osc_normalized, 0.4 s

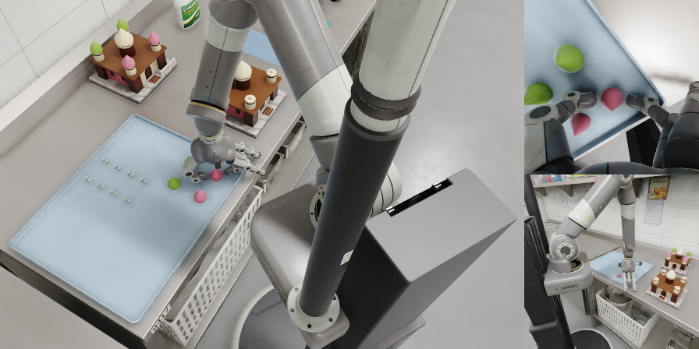R 434 124 8, 0 0 -100, -23 -97 0, 45, tips 0 -35 158, 30 125 157, 0 33 159, -30 125 157. Base. Camera -227 360 1031, 49 -28 -83, -49 -87 1

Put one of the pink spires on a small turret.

[0.000, 0.000, 0.000, 0.000, 0.000, 0.000, 0.69, 0.000, 0.063, -0.005, 0.000, 0.000, 0.000, 0.000, -0.063, -0.003, 0.000, 0.000, 0.000, 0.000, 0.000, 0.000]
